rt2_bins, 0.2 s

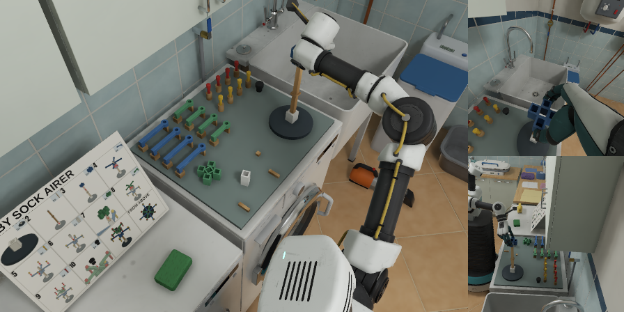R 501 -674 1174, 42 -2 -91, -5 -100 0, 62, tips 15 9 124, 24 86 126, 7 86 125, -10 42 56, -22 41 51. Base. Camera 60 206 1901, 39 -48 -79, -78 -63 0

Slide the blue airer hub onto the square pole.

0 128 128 122 128 127 128 130 128 128 128 128 128 128 127 128 128 128 128 128 128 128 128 128 128 128
